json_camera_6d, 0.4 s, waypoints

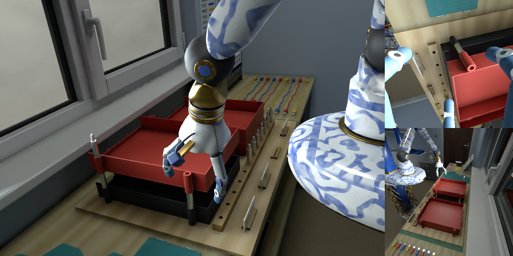R 20 90 612, -2 76 65, -45 -58 67, 113, tips 0 -65 147, 56 32 147, -56 32 147. Base. Camera 519, -8 -90 -42
{"arm": {"position": [0.020, 0.090, 0.612], "rotation": [-0.891, 0.278, -0.358, -0.453, -0.584, 0.673], "gripper": 0.113, "thumb": [0.000, -0.065, 0.147], "index": [0.056, 0.032, 0.147], "middle": [-0.056, 0.032, 0.147]}, "base": [0.000, 0.000, 0.000]}

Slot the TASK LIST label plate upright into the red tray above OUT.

{"arm": {"position": [0.064, 0.159, 0.606], "rotation": [-0.610, 0.397, -0.686, -0.787, -0.399, 0.469], "gripper": 0.113, "thumb": [0.000, -0.065, 0.147], "index": [0.056, 0.032, 0.147], "middle": [-0.056, 0.032, 0.147]}, "base": [0.000, 0.000, 0.000]}
